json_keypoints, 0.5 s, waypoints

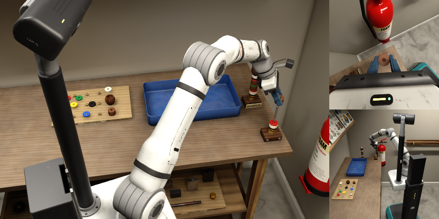R 690 273 201, 40 -27 -88, -57 -82 0, 31. Base. Camera -71 -582 1138, 25 69 -68, 93 -36 -2
{"arm": {"points": [641.6, 306.1, 305.9, 704.0, 294.3, 201.0, 675.3, 252.6, 200.9]}, "base": [0.0, 0.0, 0.000]}

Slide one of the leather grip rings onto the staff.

{"arm": {"points": [641.5, 306.3, 254.5, 695.6, 281.6, 149.8, 684.2, 265.1, 149.7]}, "base": [0.2, 0.0, 0.000]}
